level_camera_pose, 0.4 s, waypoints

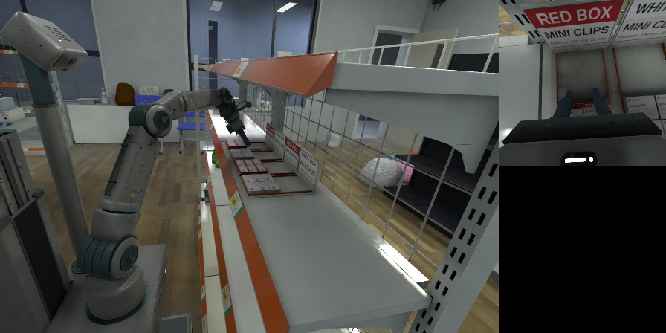R 4 304 1031, 52 85 11, 22 -1 -98, 38. Base. Camera 1280, 2 38 93, 100 -5 0
R501576508552585511522499402038 B500500500

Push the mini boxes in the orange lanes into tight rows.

R502571507
